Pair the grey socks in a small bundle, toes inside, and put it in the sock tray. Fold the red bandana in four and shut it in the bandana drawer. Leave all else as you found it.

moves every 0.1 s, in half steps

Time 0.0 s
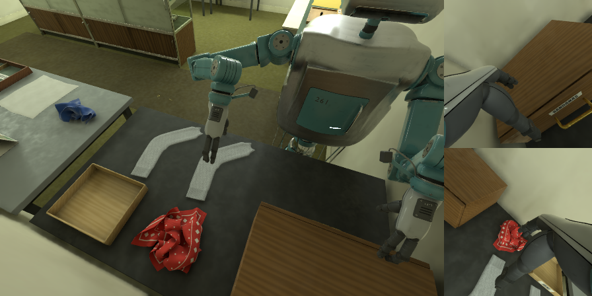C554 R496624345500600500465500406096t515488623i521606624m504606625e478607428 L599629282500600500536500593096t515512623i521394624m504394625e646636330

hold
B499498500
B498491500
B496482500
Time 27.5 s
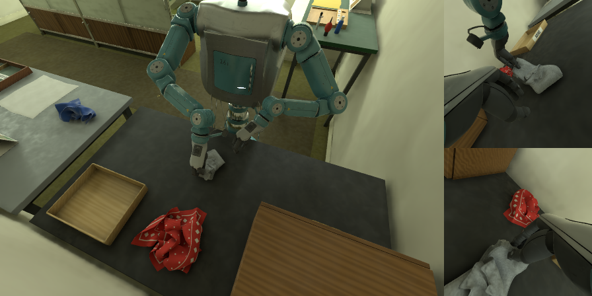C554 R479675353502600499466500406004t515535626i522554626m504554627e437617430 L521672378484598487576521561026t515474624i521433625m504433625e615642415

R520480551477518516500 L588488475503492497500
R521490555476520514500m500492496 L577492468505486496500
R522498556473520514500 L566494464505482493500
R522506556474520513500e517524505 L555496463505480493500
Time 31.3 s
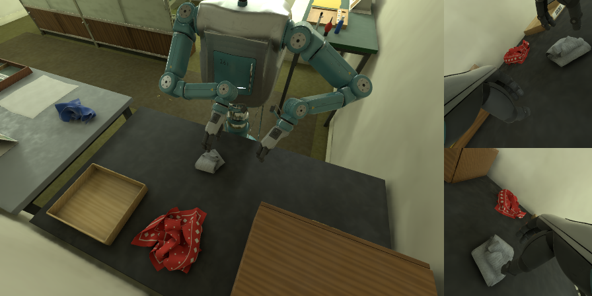C554 R490667380491598485448483416079t514500626i521598623m504590625e442638441 L542670367490599490566514574026t515474624i521433625m504433625e631625416

Rt500465482i500531484m500537485
Rt500480486
Rt501492493m500512493
Rm500506496
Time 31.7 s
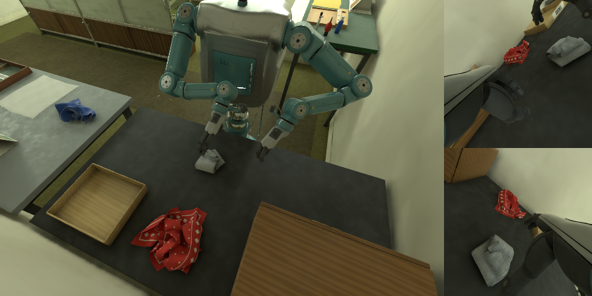C554 R490667380491598485448483416096t514464607i521629608m504627610e442638441 L542670367490599490566514574026t515474624i521433625m504433625e631625416

R500504497t501504504i500497503m500498503
R495524484507504497500i500495504m500495504
R489544470515508490500t500505504i500495504m500494504
R485560463520510486500t500504503i500495504m500495503
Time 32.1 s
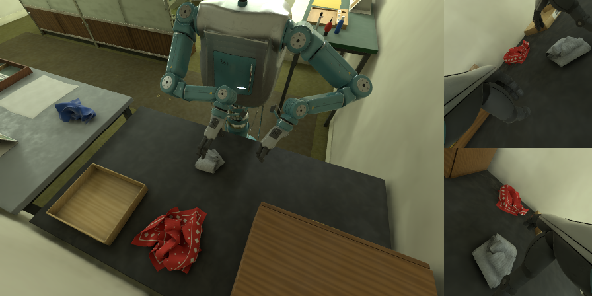C554 R489672377494599491445489417096t515468611i521625611m504625613e444638441 L542670367490599490566514574026t515474624i521433625m504433625e631625416

R485568463518510488500m500497503
R491566476512506493500t500503502
R497560490t500501500m500501500
R499558498t500502501i500497502m500498500e505512509
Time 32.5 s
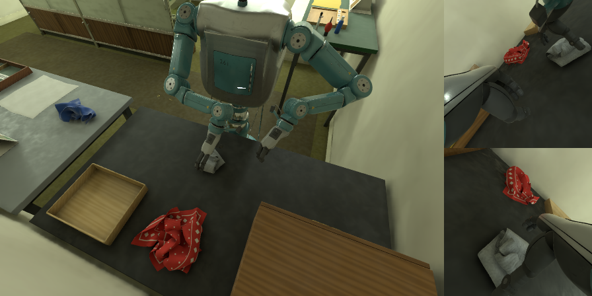C554 R487686372500600501441501419096t515471613i521621614m504622615e447641442 L542670367491599490566514574026t515474624i521433625m504433625e631625416

R500554500t500502501m500497502
R500536500t500506505i500492506m500491507
R500514500t500508506i500489508m500489508
R500500500t500507504i500488507m500487507
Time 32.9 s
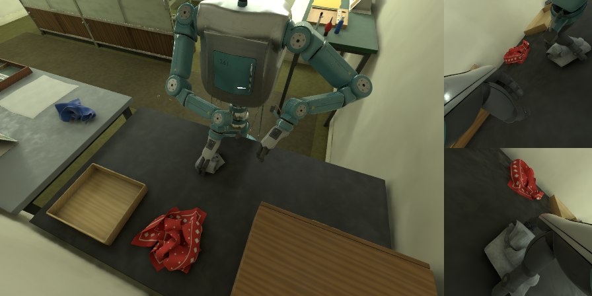C554 R487693372500600500441500419096t515477618i521615620m504616621e448642443 L542670367490599490566514574026t515474624i521433625m504433625e631625416

R500498500t500505503i500486506m500486505
R501498502t500506503i500484503m500485503
R501498502t500507504i500488501m500487502
Rt500509504i500490500m500490501
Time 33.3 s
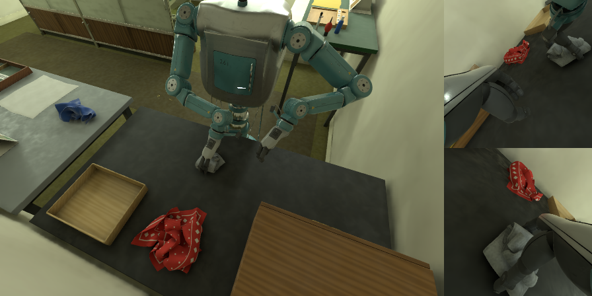C554 R487692372499600499441499419096t515484622i521595626m504603625e448642443 L542670367490599490566514574026t515474624i521433625m504433625e631625416

R501498502t500512503i500490500m500489501
R501496502t500512502i500492500m500487501
R500496500t500510500i500497499m500488500
Rt500511500i500497500m500495500
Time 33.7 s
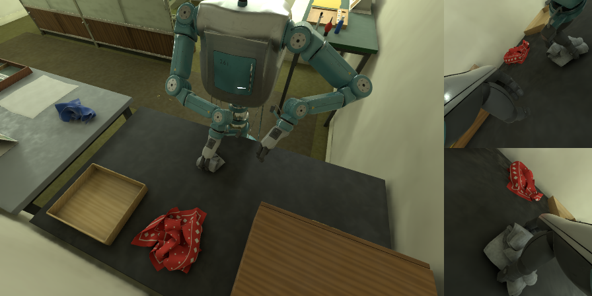C554 R487692372500600500441500419074t515498625i521586626m504589626e448642443 L542670367490599490566514574026t515474624i521433625m504433625e631625416

Rt500511500m500495500
Rt500503500i500496500m500498500
Rt500505500i500493499m500495499
Rt500508500i500490499m500494499
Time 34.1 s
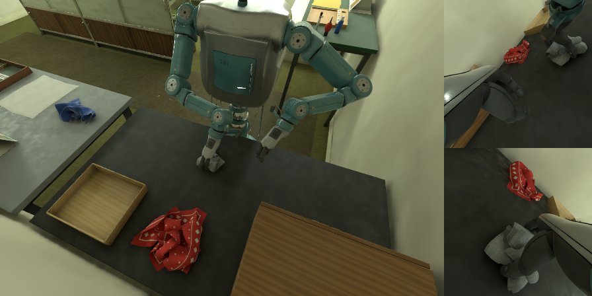C554 R487691372500600500441500419063t515506624i521582625m504585625e448642443 L542670367490599490566514574026t515474624i521433625m504433625e631625416

Rt500510500i500491499m500494499
Ri500494500m500495500
Ri500496500m500495500
Ri500497500m500496500
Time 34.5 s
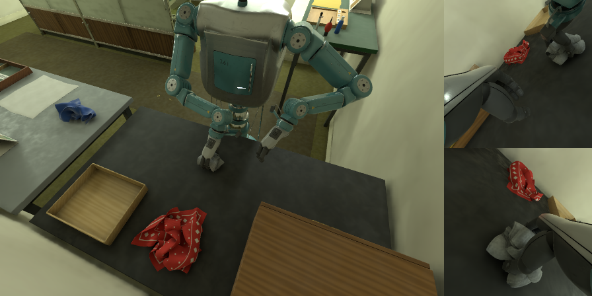C554 R487691372500600500441500419046t515515625i521573625m504578625e448642443 L542670367490599490566514574026t515474624i521433625m504433625e631625416

R500496500i500497500m500496500
R500480500
R500462500m500498501
R500448500m500498501
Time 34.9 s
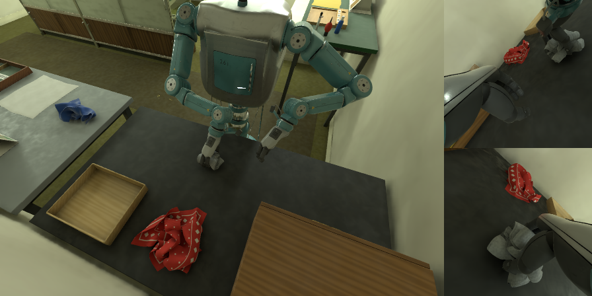C554 R487687372500600500441500419043t515515625i521571625m504574625e447641442 L542670367490599490566514574026t515474624i521433625m504433625e631625416

R500440500i500499500m500498500
R500438500e492478483
R500440500i500498501m500498500e492476483
R500446500m500499500
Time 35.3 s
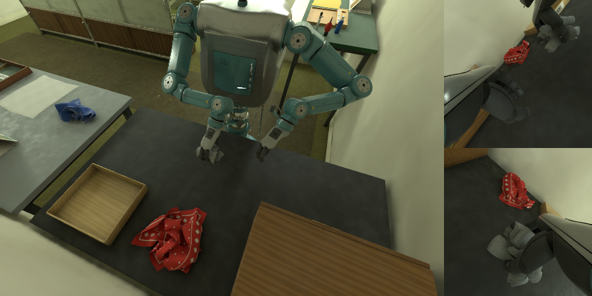C554 R487674372500600500441500419041t515515625i521570625m504573625e446637439 L542670367490599490566514574026t515474624i521433625m504433625e631625416

R500458500m500499500
R500476500t500501500i500498500m500498500
Rt500502500
hold
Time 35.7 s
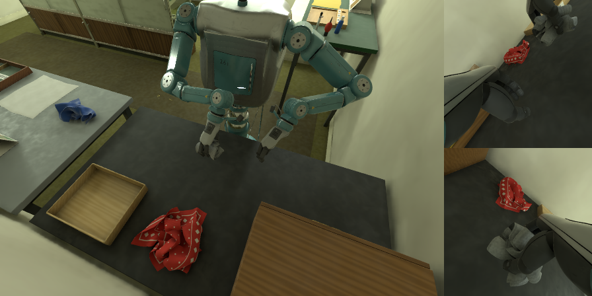C554 R487669372500600500441500419038t515516625i521568626m504570625e446635438 L542670367490599490566514574026t515474624i521433625m504433625e631625416

Ri500498500m500499500
Rt500502500m500499500
hold
Rt500502500m500498500
Rt500502500i500498500
hold
Rt500503500m500499500 B501501500
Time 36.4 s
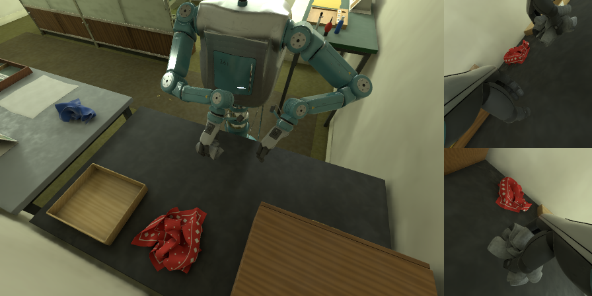C554 R487669372500600500441500419035t515517625i521566626m504569625e446635438 L542670367490599490566514574026t515474624i521433625m504433625e631625416

Rm500498500 B503502500
Ri500498500 B505502500
Rt500503499i500498499 B506502500
Ri500497499 B506502500
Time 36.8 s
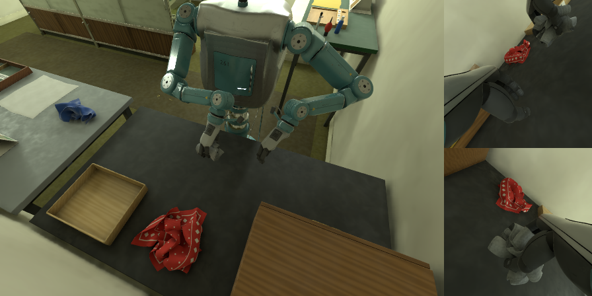C554 R487669370500600500441500419032t515519625i521565626m504567626e446635436 L542670365490599490566514574026t515474624i521433625m504433625e632625414

Rm500498500 B507503499
Rt500502500 B508503499
B509504500
B509504500
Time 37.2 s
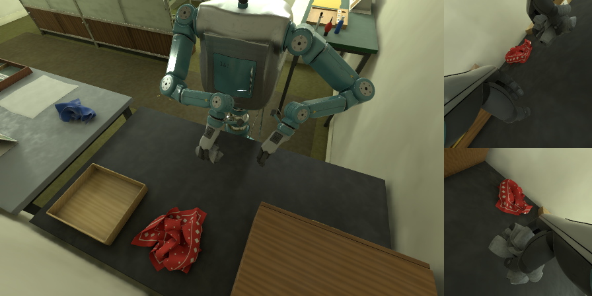C554 R487669366500600500441500419030t515520624i521564625m504566626e446635432 L542670361490599490566514574026t515474624i521433625m504433625e631625410

B510504500
B510503500
B509503499
B508503499
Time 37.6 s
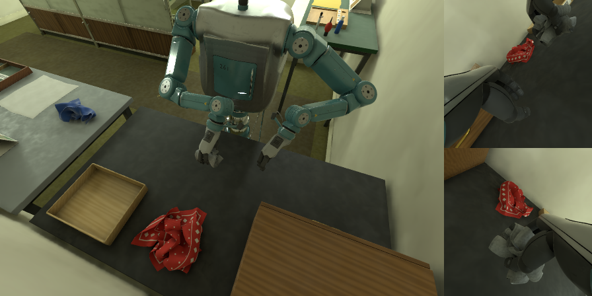C554 R486669362500600500441500419030t515520624i521564625m504566626e445635428 L542670357490599490566514574026t515474624i521433625m504433625e631625406

B507503500
B507503500
B506503500
B505502500
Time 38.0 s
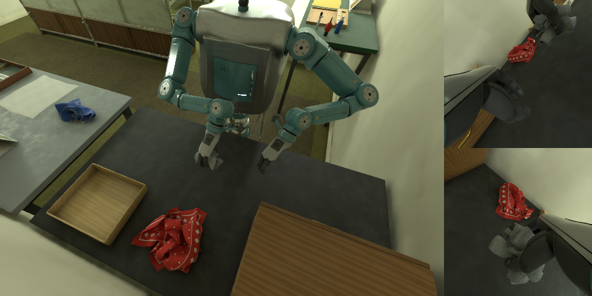C554 R487669358500600500441500419030t515520624i521564625m504566626e446635424 L542670353490599490566514574026t515474624i521433625m504433625e631625402

B503501500
B502501500
B502501500
B509503499
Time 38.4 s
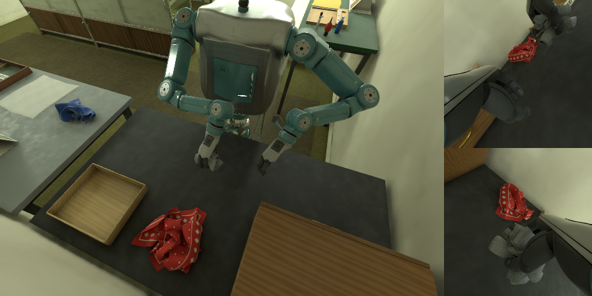C554 R487669357500600500441500419030t515520624i521564625m504566626e446635423 L542670352490599490566514574026t515474624i521433625m504433625e631625401

B517507499
B519508499
B512505500
hold
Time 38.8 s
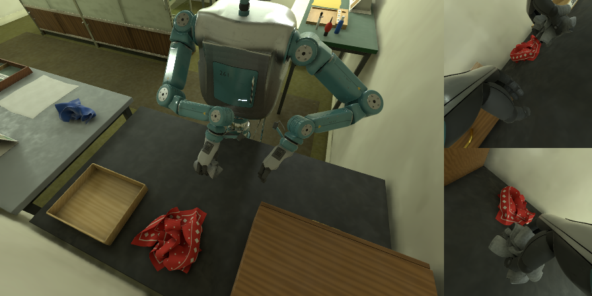C554 R486669349500600500441500419030t515520624i521564625m504566626e445635416 L542670344490599490566514574026t515474624i521433625m504433625e631625394

hold
hold
hold
hold
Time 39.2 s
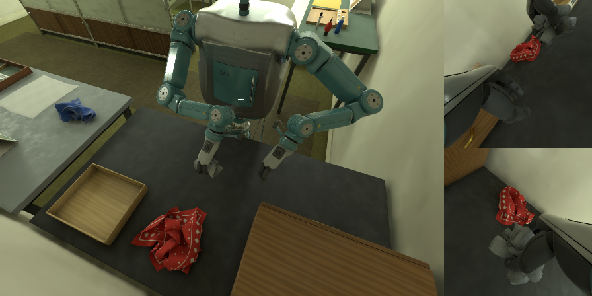C554 R486669350500600500441500419030t515520624i521564625m504566626e445635416 L542670345490599490566514574026t515474624i521433625m504433625e631625394

hold
hold
hold
hold
